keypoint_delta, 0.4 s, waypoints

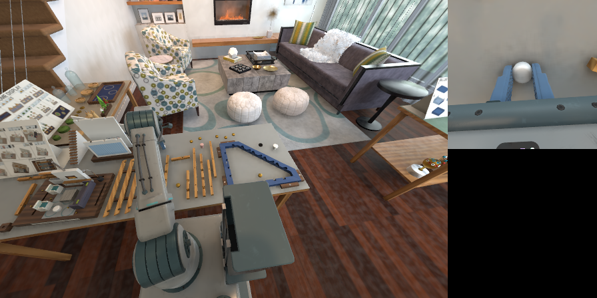R -403 727 665, 0 100 0, 50 0 -87, 26. Base. Head -97 49. Camera 741, 0 75 66, 100 0 0

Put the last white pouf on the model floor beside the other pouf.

R500491500512500478486500523 B500500500 E500500
